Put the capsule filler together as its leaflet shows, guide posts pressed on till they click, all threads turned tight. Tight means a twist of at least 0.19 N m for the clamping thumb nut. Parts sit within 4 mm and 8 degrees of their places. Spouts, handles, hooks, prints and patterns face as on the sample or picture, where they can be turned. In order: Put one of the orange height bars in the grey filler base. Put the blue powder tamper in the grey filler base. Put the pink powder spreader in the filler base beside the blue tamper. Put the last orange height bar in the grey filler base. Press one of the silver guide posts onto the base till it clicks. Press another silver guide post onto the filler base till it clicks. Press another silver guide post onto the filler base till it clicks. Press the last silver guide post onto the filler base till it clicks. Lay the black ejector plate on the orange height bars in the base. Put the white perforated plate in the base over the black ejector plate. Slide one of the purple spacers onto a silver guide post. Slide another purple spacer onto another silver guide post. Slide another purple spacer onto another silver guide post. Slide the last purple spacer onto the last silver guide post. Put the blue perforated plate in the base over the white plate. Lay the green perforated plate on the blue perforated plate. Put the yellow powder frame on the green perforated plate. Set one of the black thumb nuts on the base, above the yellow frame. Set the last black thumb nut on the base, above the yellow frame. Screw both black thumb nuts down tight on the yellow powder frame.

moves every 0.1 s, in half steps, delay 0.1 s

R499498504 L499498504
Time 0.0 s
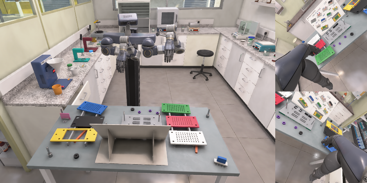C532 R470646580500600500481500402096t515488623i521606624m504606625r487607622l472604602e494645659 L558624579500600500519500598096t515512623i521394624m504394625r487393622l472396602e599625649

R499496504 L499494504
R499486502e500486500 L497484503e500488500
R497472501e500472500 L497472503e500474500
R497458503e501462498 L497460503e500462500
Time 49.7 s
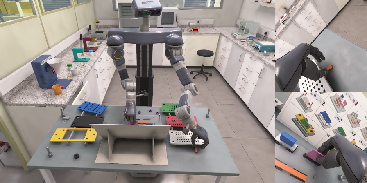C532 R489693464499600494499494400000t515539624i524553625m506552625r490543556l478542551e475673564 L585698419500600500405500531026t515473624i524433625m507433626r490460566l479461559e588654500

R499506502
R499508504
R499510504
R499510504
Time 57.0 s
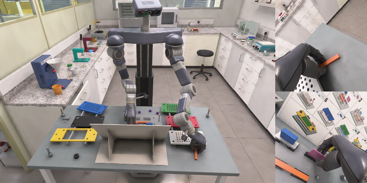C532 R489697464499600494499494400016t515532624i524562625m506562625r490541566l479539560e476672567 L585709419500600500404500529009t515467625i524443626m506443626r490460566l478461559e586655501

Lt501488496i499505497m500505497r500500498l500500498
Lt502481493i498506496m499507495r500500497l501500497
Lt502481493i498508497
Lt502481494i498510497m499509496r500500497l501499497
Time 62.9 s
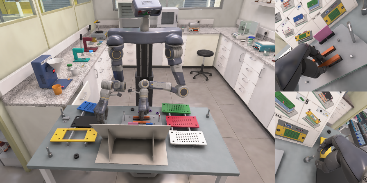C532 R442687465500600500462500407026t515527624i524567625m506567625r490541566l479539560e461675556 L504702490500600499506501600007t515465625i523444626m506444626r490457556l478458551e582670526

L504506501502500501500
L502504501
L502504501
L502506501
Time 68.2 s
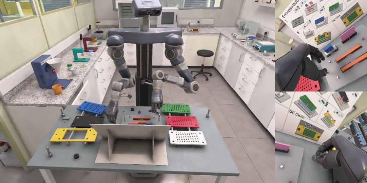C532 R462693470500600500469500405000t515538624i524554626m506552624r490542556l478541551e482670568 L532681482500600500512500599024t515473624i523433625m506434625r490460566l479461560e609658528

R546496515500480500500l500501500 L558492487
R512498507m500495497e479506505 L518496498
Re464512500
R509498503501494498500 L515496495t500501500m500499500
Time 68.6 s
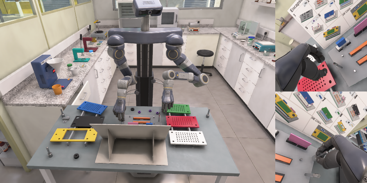C532 R471692473499600500481500402000t515538624i524553626m506551624r490543556l478542551e480670571 L543679480500600500514500599024t515473624i523433625m506434625r490460566l479461560e617652534

R542496513501484498500 L559490485500502500500
R559496520500478500500 L595484479500506500500
R551502519500480500500 L608484478500506500500
R530506511498488499500 L604484477500506500500i500499500e548420573
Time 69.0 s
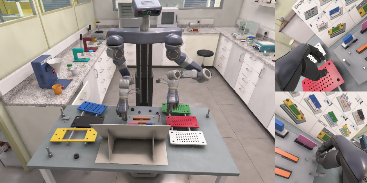C532 R479692475500600500493500400000t515538624i524553626m506551624r490543556l478542551e479669574 L557677476500600500517500599026t515474624i523433625m506433625r490460566l479461560e628640547

L594484475500506500500e537424562
L577492477498504499500e523444549
L550510486498502499500e507474532
L527520495500502500500e499494519
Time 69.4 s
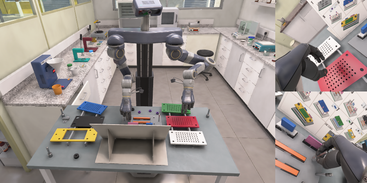C532 R482693476500600500496500400000t515538624i524553626m506551624r490543556l478542551e480668575 L577675471500600499521500598026t515474624i523433625m506433625r490460566l479461560e633628558

hold
hold
L497498503
hold
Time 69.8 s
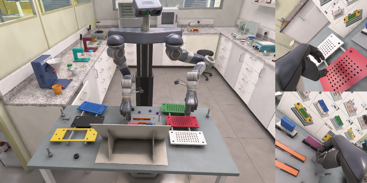C532 R482693476500600500496500400000t515538624i524553626m506551624r490543556l478542551e480668575 L579678471500600500521500598026t515474624i523433625m506433625r490460566l479461560e633628559

hold
hold
R497500503 L497498503
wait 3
Re482506496
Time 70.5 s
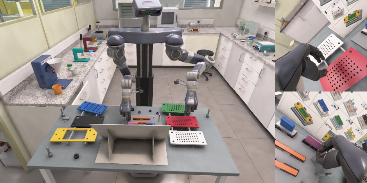C532 R482693476500600500496500400000t515538624i524553626m506551624r490543556l478542551e480668575 L579678471500600500521500598026t515474624i523433625m506433625r490460566l479461560e633628559

Re470510493
Re470510493
hold
R496502505497500497500
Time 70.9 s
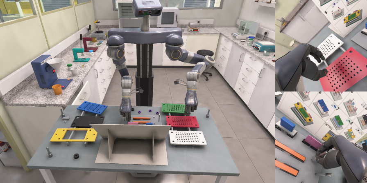C532 R482693476500600500496500400000t515538624i524553626m506551624r490543556l478542551e475670574 L579678471500600500521500598026t515474624i523433625m506433625r490460566l479461560e633628559

R495506507496500494500
R495508509496500494500
R495506507495500496500
R497504503 L497500501
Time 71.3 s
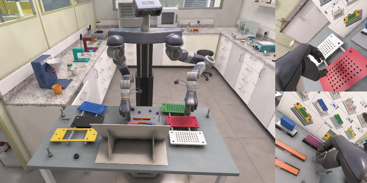C532 R481695477504600497496497400000t515538624i524553626m506551624r490543556l478542551e478667579 L579678471500600500521500598026t515474624i523433625m506433625r490460566l479461560e633628559

R497504501
R497508501
R497510501
R497508501
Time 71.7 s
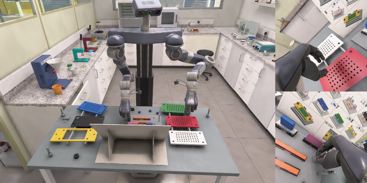C532 R481697477504600496496497400000t515538624i524553626m506551624r490543556l478542551e478667580 L579678471500600500521500598026t515474624i523433625m506433625r490460566l479461560e633628559

R497508501i498491496
R499510504 L497498503
R499508504
hold
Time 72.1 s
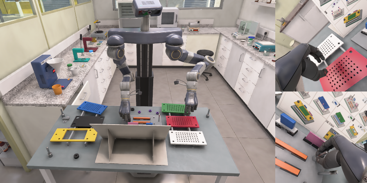C532 R481698477504600496496496400000t515538624i524553625m506551624r490543556l478542551e479667580 L579678471500600500521500598026t515474624i523433625m506433625r490460566l479461560e633628558

R497498501
hold
hold
Rt501514495i498494497
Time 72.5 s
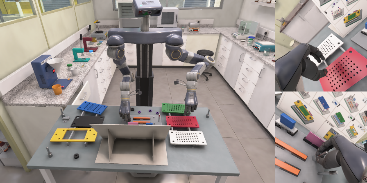C532 R481698477504600496496496400000t515538624i524553625m506551624r490543556l478542551e479667580 L579678471500600500521500598026t515474624i523433625m506433625r490460566l479461560e633628558

hold
hold
R499506502
R497514501
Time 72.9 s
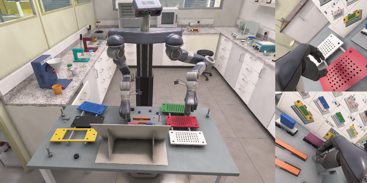C532 R481698477504600496496496400000t515538624i524554625m506551624r490543556l478542551e479667580 L579678471500600500521500598026t515474624i523433625m506433625r490460566l479461560e633628558

R497522501
R497530501e492500504
R498534499
R496540499
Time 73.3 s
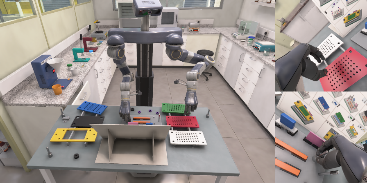C532 R481699476504600494496494400000t515537624i524553624m506550623r490543556l478542551e478667581 L579677472500600499521501598026t515474624i523433625m506433625r490460566l479461560e633628558

R496542499
R497540501
R497530501
R497518501
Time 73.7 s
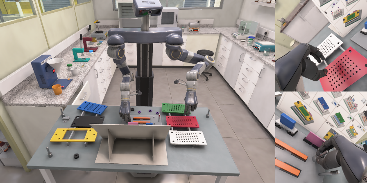C532 R481699476504600494496494400000t515537624i524553625m506550623r490543556l478542551e477667581 L579678472500600499521500598026t515474624i523433625m506433625r490460566l479461560e633628558

R497508503
R497498503
R497494503
R497494501
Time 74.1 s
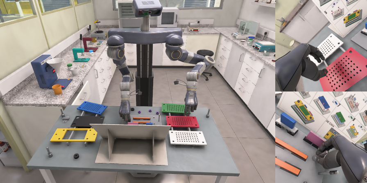C532 R481698477504600496496497400000t515539624i524554625m506551623r490543556l478542551e477667580 L579678471500600500521500598026t515474624i523433625m506433625r490460566l479461560e633628558

R497494501
hold
hold
R497498501
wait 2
